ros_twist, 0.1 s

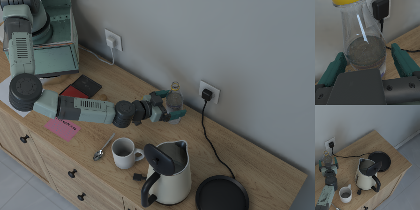R 336 476 97, -33 88 -34, 94 35 0, 94. Camera 1202 280 1309, -58 9 -81, 15 99 0

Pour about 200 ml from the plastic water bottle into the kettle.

twist: {linear: {x: -0.004, y: 0.034, z: -0.011}, angular: {x: 0.00, y: 0.00, z: 0.00}}
gripper: {position: 0.088}
